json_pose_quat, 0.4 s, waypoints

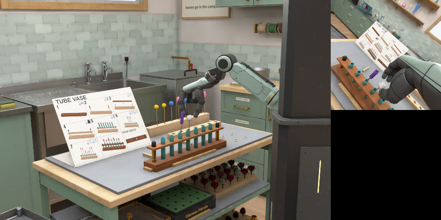R 271 381 210, 5 11 -99, 51 85 12, 31, tips 19 32 148, 30 81 150, 8 82 150, -13 48 79. Base. Camera -1382 484 592, 98 0 -22, 0 -100 -1
{"arm": {"position": [0.271, 0.381, 0.210], "rotation": [0.011, 0.263, 0.963, 0.059], "gripper": 0.031, "thumb": [0.019, 0.032, 0.148], "index": [0.030, 0.081, 0.150], "middle": [0.008, 0.082, 0.150], "ring": [-0.013, 0.048, 0.079]}, "base": [0.000, 0.000, 0.000]}

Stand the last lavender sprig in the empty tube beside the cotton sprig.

{"arm": {"position": [0.314, 0.376, 0.271], "rotation": [0.013, 0.288, 0.956, 0.060], "index": [0.030, 0.082, 0.150]}}
